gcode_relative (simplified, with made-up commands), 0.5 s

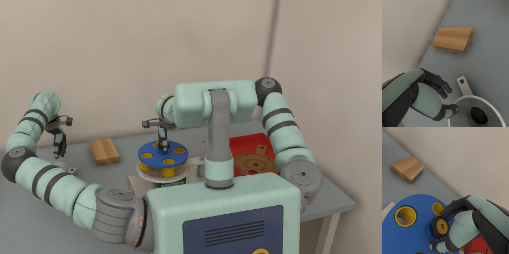R 527 26 166, 0 0 -100, 99 -15 0, 47, tips 10 9 105, 21 68 106, 5 69 106. L 633 368 106, -35 11 -93, -89 27 37, 22, tips 13 -23 104, 20 -57 105, 5 -56 105. Base. Camera -573 300 812, 84 -28 -45, -29 -95 5

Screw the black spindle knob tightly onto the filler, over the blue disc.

T1 G91 G1 X0.0 Y0.1 Z0.8 A-0.1 B0.3 C49.3 S51.7
T1 M100 (thumb) 0.8 2.7 0.0
T1 M100 (index) -0.1 -2.2 0.1
T1 M100 (middle) 0.1 -1.9 0.0
T2 G91 G1 X0.1 Y-0.4 Z0.1 A0.0 B0.0 C0.0 S21.4
